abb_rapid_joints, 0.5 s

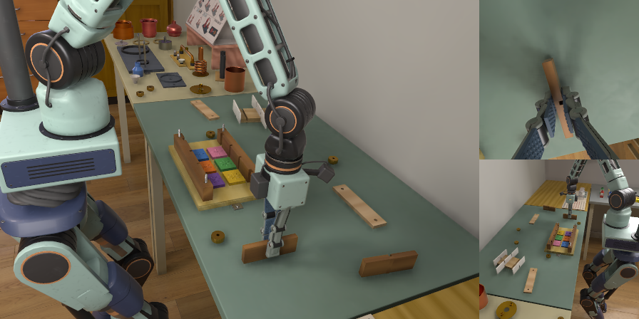R joints 42 37 -4 112 5 31 -48, 344 -321 33, -1 0 -100, -2 -100 0, 12. Torso joints 372. Base. Camera 39 -813 564, 36 78 -51, 92 -38 6
MoveAbsJ [41.8,36.6,-4.4,112.5,4.6,31.5,-47.9], vmax, fine, tool0;
g_MoveTo 11.6;
Set_torso [372.0];
Set_base [0.0,0.0,0.0];

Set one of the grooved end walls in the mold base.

MoveAbsJ [40.2,33.6,-4.7,114.4,4.4,32.5,-46.5], vmax, fine, tool0;
g_MoveTo 0.0;
